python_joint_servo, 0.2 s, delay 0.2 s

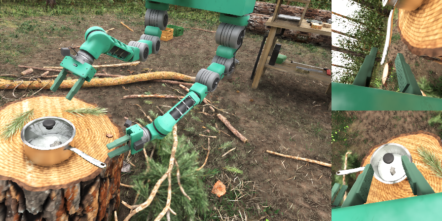R joints -15 37 41 40 144 81 -24, 779 -72 859, 77 0 -64, 17 -97 20, 60. L joints -5 1 62 17 124 -17 158, 754 121 678, 95 -30 -5, -7 -7 -100, 38. Torso joints 17. Camera 1130 590 1252, -71 -44 -55, -57 82 7
right.servo_j([-0.268, 0.651, 0.707, 0.693, 2.518, 1.419, -0.412])
right.gripper.move(0.060)
left.servo_j([-0.079, 0.010, 1.085, 0.292, 2.167, -0.303, 2.756])
left.gripper.move(0.038)
torso.move(0.017)

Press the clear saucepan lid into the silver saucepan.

right.servo_j([-0.267, 0.645, 0.710, 0.698, 2.518, 1.420, -0.412])
left.servo_j([-0.078, 0.000, 1.093, 0.293, 2.166, -0.305, 2.758])
